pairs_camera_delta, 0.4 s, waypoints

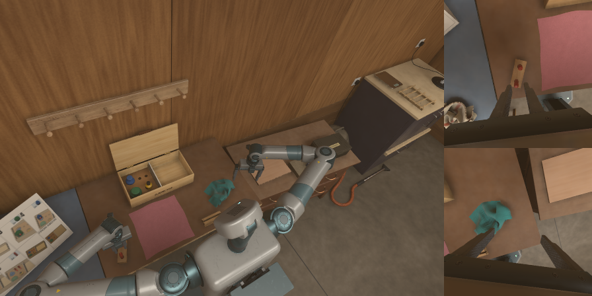R 138 179 1663, -15 62 77, 99 3 16, 128. L -490 483 1352, -14 61 78, 85 -33 42, 34. Base. Camera 1537, 14 -62 -77

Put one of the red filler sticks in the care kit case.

R: position x=+0 y=+0 z=+1 rotation rx=-0.1 ry=+0.0 rz=+0.0 | L: position x=-2 y=+8 z=-6 rotation rx=-0.5 ry=-0.1 rz=+0.0 | base forward=+0 left=+0 turn_left=+0.0
